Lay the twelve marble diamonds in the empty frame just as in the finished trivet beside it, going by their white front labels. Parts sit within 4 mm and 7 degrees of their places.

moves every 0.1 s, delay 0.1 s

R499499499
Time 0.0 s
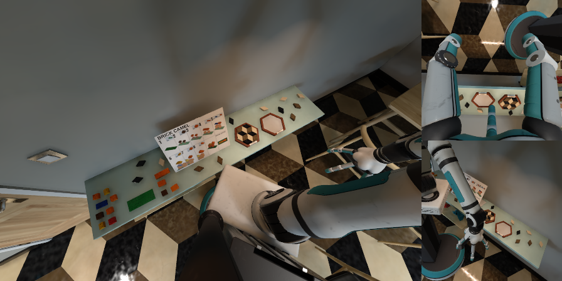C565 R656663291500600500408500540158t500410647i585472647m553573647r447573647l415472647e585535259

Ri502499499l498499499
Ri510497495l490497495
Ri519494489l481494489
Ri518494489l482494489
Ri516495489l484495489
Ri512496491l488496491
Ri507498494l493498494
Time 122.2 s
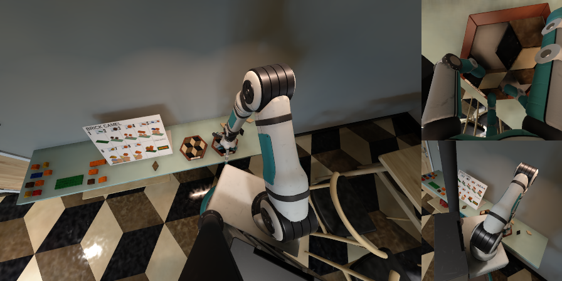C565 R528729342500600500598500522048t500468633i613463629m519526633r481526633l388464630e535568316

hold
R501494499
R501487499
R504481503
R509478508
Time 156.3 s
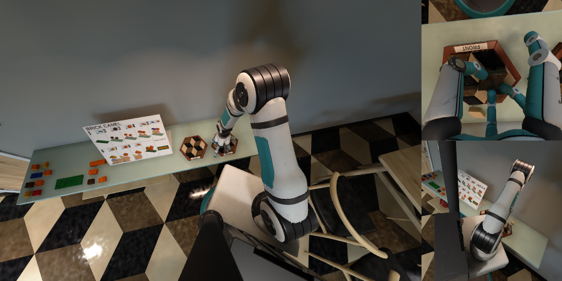C565 R519725345500600500432500573031t500474633i589471645m513519633r487518633l402468641e530566313

R500508499
R500506499
hold
R501500500t500510493m495491494r506492494
Rt500504498m498497498r502497498l499500500
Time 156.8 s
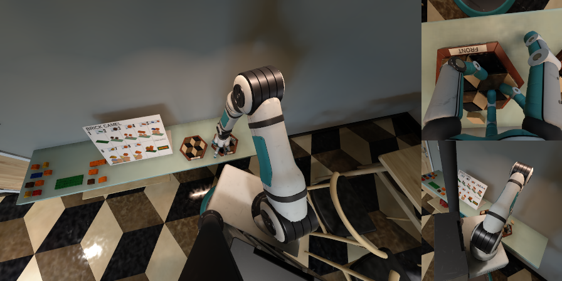C565 R519729345500600500432500573031t500474633i589471645m513519633r487518633l402468641e529569315

Rt500499500m500501500r500501500
Rr499501500
Rt500498500m501501500
Rt500497500i507498497m503503500r497503500l496499497
Rt500495500i513496493m504505500r496506500l491497493
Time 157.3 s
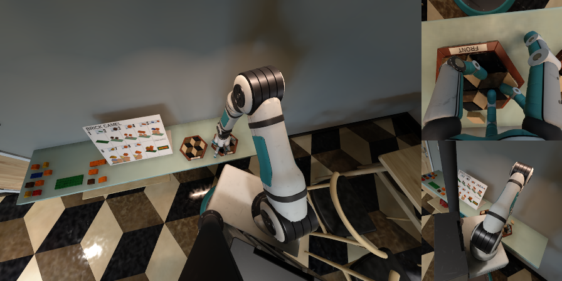C565 R519729345500600500432500573034t500473634i589471645m514520633r486519633l401468641e529569315

Rt500495500i517495490m505506500r495507500l490497492
Rt500497499i515495490r497505500l490497492
Ri511496491l493498494
Ri507497494m501501499
Rl498499498
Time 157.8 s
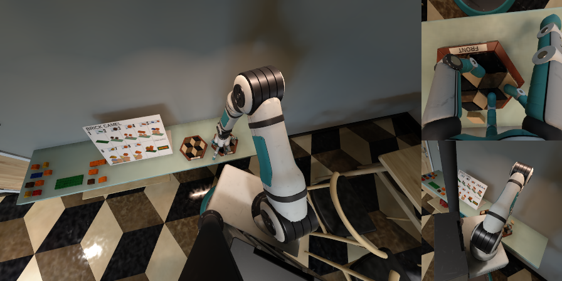C565 R519729345500600500432500573048t500468633i609465633m519526633r481526633l389464631e529569315

Ri503499497
Ri501500499
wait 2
R500493499500500501500
R501486500500501501500
R502480505500508500500
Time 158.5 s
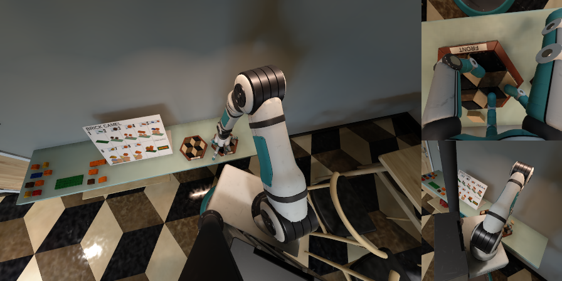C565 R519727345500600500432500573048t500468633i612463629m519526632r481526633l388463629e530569315

R503478513500517500500
R504482520500524500500
R505487526500529500500
R506492530500531500500
R507495533500531500500
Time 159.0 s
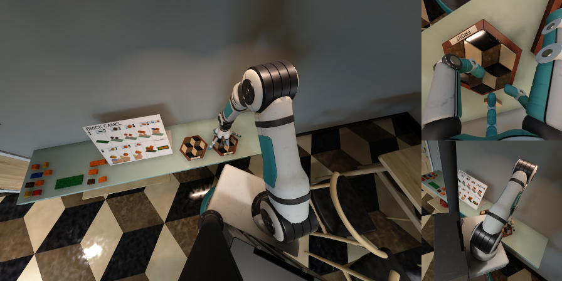C565 R520719355500600500465500594048t500468633i612463629m519526632r481526633l388463629e533564313

R507497535500531500500
R506498536500531500500
R507501535500531500500
R506503533501531500500
R506504529501531500500
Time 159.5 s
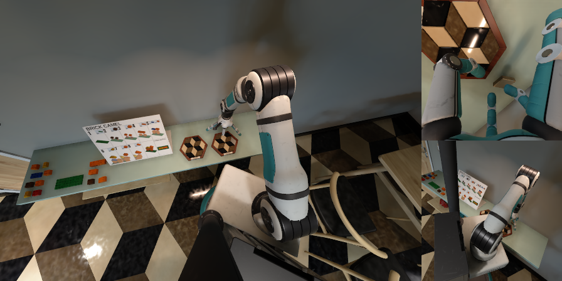C565 R524719374500600499522501597048t500468633i612463629m519526632r481526633l388463629e537570318

R505505526501530500500
R504505522500526500500
R504505519500520500500
R503503511501511500500
hold
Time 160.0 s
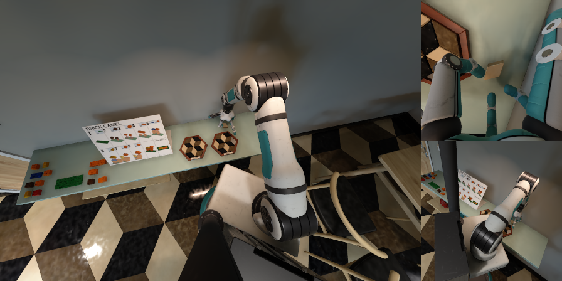C565 R526722387500600499564501577048t500468633i612463629m519526632r481526633l388463629e539580323

hold
hold
R500505499500499500500
R500512499500498500500
R500517499500498500500
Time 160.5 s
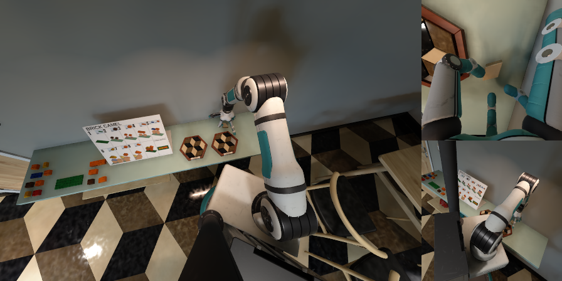C565 R526724388500600500564500577048t500468633i612463629m519526632r481526633l388463629e539581324

R500518499
R501516499
R501512499
R501507498
R500503498
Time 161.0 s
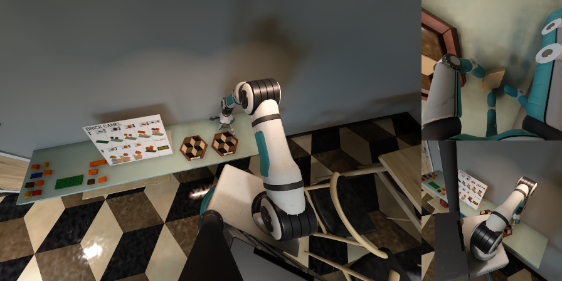C565 R526732388500600500563500578048t500468633i612463629m519526632r481526633l388463629e538588326

R500501499
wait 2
Rt500501500m499498500r501498500
Rt500504500m497496500r503496500
Rr503496500
Rt500503500m497496500r503496500
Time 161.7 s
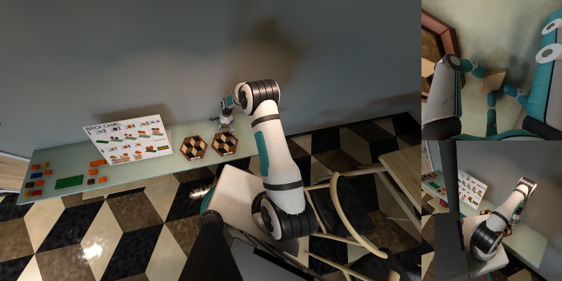C565 R526733388500600500563500578046t500468633i612463629m519525632r482525633l387463629e538589327

Rm497496500r503496500
Rt500502500m497496500r503496500
Rt500506500m497496500r503496500
Rm497496500r503496500
Rt500500499m499500500r501499499
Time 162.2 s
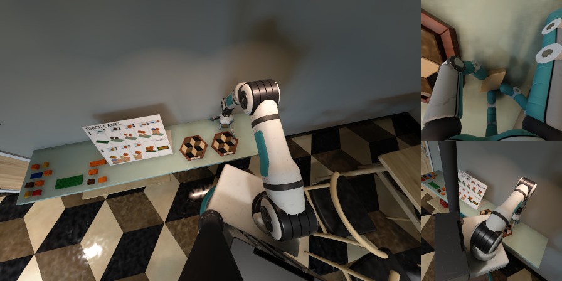C565 R526733388500600500563500578034t500473633i612463629m514519633r486519633l387463629e538589327

Rt500504497i498501502m498497497r503496496l502501502
Ri495502504r503495496l504502504
Rt500506497i494502505m497496497r504495496l505502505
Ri494502505r504494497
Rt500507496i495502504m496495497r504494496
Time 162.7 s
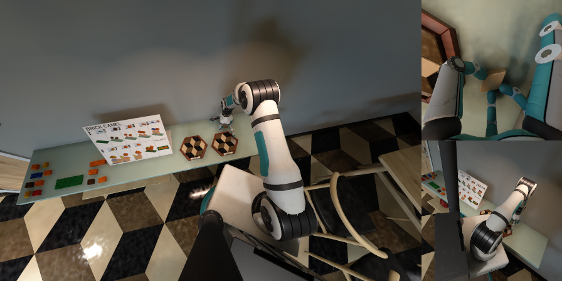C565 R526733388500600500563500578032t500474633i608465633m514519632r486519633l388464630e538589327

Ri495502504r505493496l505501504
R500498499t500508495i495502504m496494496r505493495l505502504
R500493499i495501503l505502504
R501487498t500509494i495501503m495493495r506492494l504501504
R503480493501503501500
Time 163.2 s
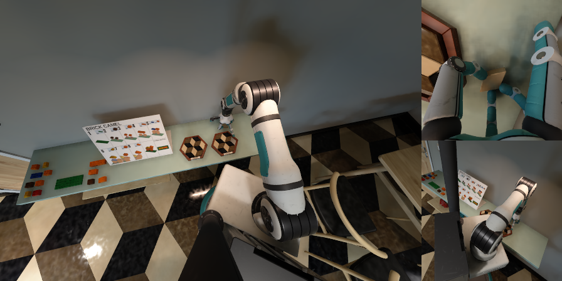C565 R526732388500600499563500578032t500474633i601467638m513519633r486519634l394466635e538588327

R506476488501508501500t500510494i497501502r506491493l500500499
R508479483501513500500
R510485479500516500500t500511493i496501502m494492494r507490493l504501503
R511490475500517500500t500512492m494491494r507490492l506502504
R512493474500518500500i496501502r508490492
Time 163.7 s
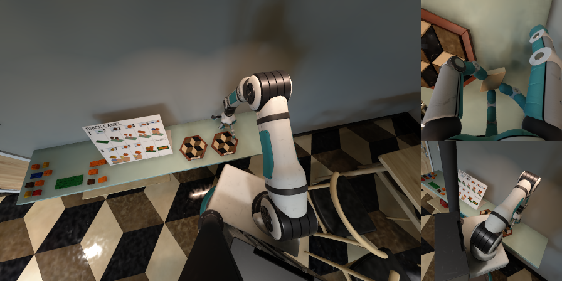C565 R529723381500600501575500566032t500474633i596469641m513519633r486519633l397467637e540577322

R512494473500518500500
R512495472499518500500t500514491i497501502m494490493r509489491l505502503
R513496473499518500500i497501502l505502503
R513498473500518500500
R511498474500518500500i497501501m493490493l504501502
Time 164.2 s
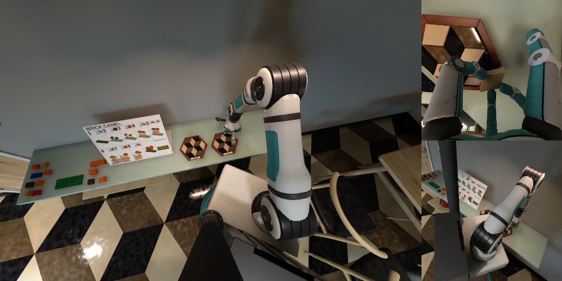C565 R535720367500600500593500537032t500474633i592470644m513518633r486519633l405469643e543568318

R510498476500517500500
R510499478500515500500
R509499481500512500500l502501501
R506499488500507500500
hold
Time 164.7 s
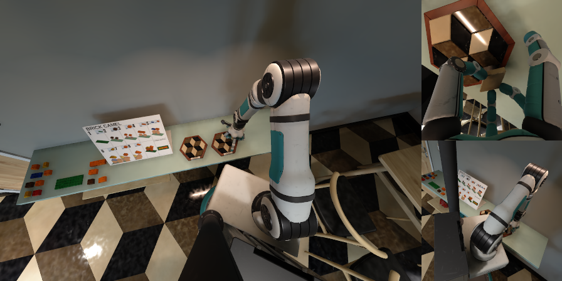C565 R540720356500600501600500509032t500474633i589471645m513519633r486519633l409470644e546564315

hold
hold
R499503499499500500500
R499508499
R500512499
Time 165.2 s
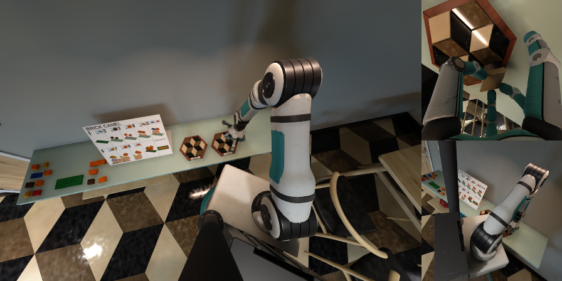C565 R541721355500600500600500506032t500474633i589471645m513519633r486519633l410471645e546564315

R500512499
R500511499
R501510498
R501508498
R501506499
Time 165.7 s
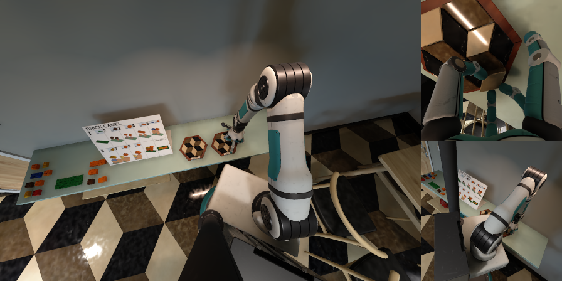C565 R540727355500600500600500506032t500474633i589471645m513519633r486519633l410471645e545569319

R500503499
Rt500510493m495492494r506491493
Rt500504498m498497498r502497498
R501499499t500499500m500501500r500501500
hold
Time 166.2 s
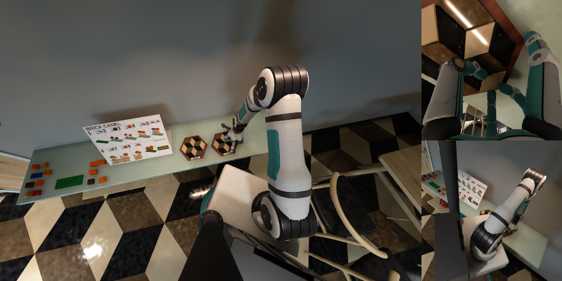C565 R540729354500600500600500506032t500474633i589471645m513518633r486519634l410471645e545571320

Rt500499500m501501500r499501500
Rt500498500m501502500r499502500
Rt500496500i502500499m503503500r497503500l498499499
Rt500494500i509497495m505506500r495506500l493498496
Ri513496493m505506500l484495490
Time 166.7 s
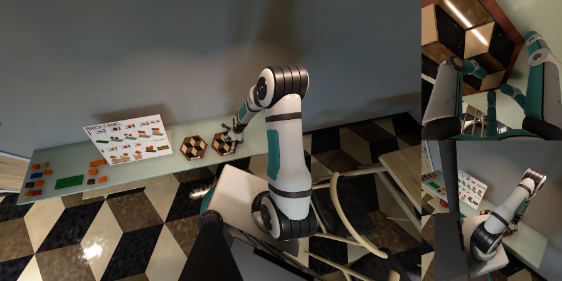C565 R541729355500600500600500506038t500471633i590471644m515521633r485521633l409471645e545571320

Rt500498500i517495490l485495490
Rt500500499i512496492r499502499l486495490
Ri511497492l491497492
Ri507498494l494498494
Rl496499497
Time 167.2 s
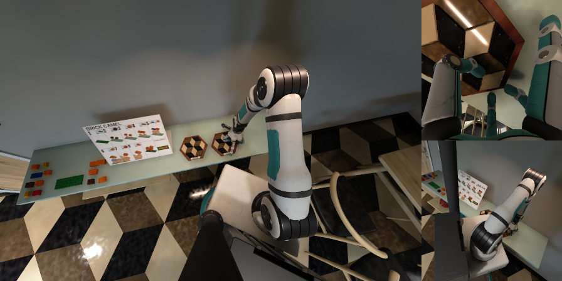C565 R541729355500600500600500506048t500468633i609465633m519526633r481526633l391465632e545571320

hold
R500498499
R500492499
R501485498501501499500t500498502m501501502r499502502
R502475494t500495507m503504506r497505507
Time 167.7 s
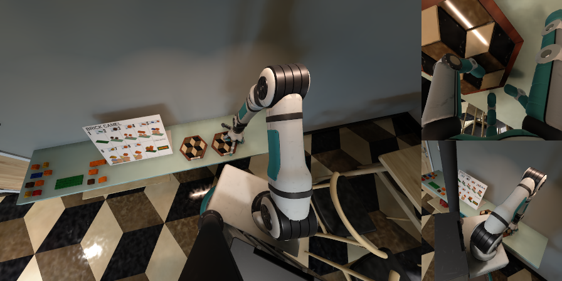C565 R540727355500600500600500506048t500468632i612464630m519526633r481526633l388464630e545570319

R502468488500500500500t500491511m504505509r495507511l499499499
R504461481t500490512m504506509r495506510
R506457474t500489508m507509508r493509508
R506457471t500490503m507510505r493509504
R505461472r495507502
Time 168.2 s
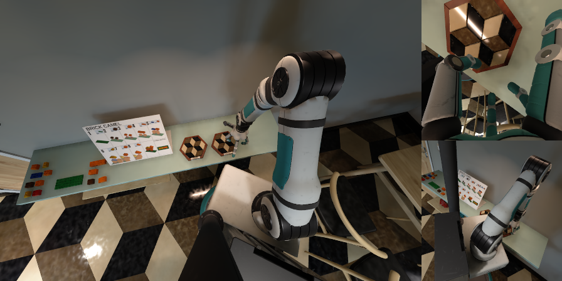C565 R542708346500600501600500506074t500454647i612464630m526536645r474536646l387463629e547554307

R505470477
R504480484t500498500
R502490492
R501496497
hold
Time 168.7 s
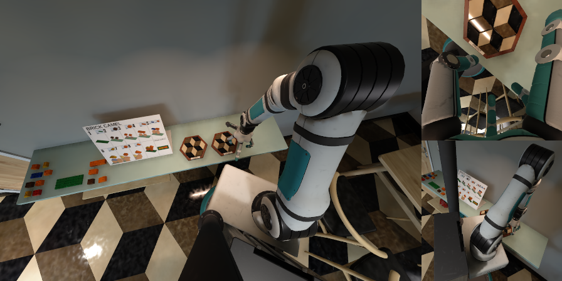C565 R544697338500600500600500506086t500449646i612464630m530541647r470541647l387463629e549543293

hold
hold
hold
hold
hold
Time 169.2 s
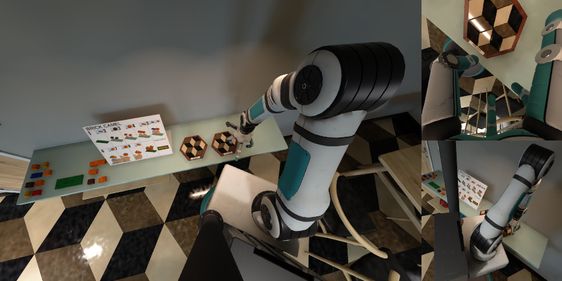C565 R544697338500600500600500506086t500449647i612464630m530541647r470541647l387463629e549543293

hold
hold
hold
hold
hold
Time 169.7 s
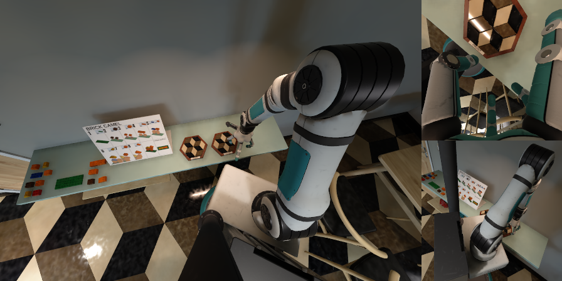C565 R544697338500600500600500506086t500449647i612464630m530541647r470541647l387463629e549543293

done
